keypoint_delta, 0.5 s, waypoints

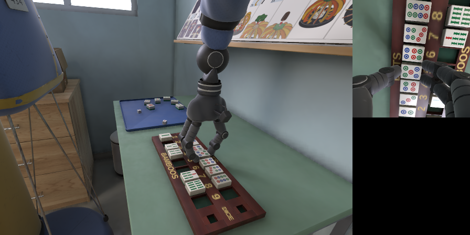R 89 301 445, 0 100 0, -93 0 -37, 36, tips 0 -30 177, 15 29 178, -15 28 178. Camera 1141, 1 40 92, 100 -3 0

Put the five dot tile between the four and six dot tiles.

R500501500506500503493500496t500496500i500504500m500504500
